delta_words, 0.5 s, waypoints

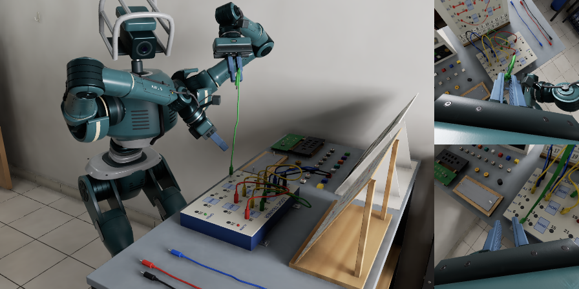R 19 454 1179, 64 76 15, 23 -1 -97, 22. L 59 238 1184, 13 83 -54, -97 0 -23, 11. Base. Camera 600, 0 36 93, 100 0 0

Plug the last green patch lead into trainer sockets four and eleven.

R right 0 L left 1 tipaway 0 close 11
